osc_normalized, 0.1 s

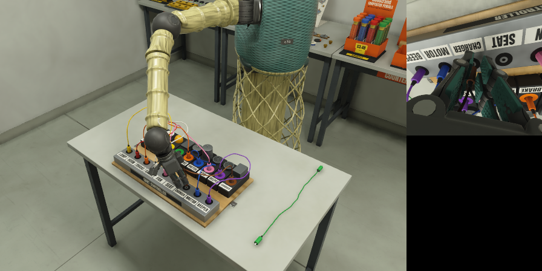R 850 -528 95, -10 30 -95, -95 -30 0, 14. Base. Camera 1810 -466 1034, -80 2 -60, 4 100 -1

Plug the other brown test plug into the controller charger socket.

[-0.001, 0.002, -0.013, -0.004, 0.013, 0.000, 1.00, 0.000, 0.000, 0.000]
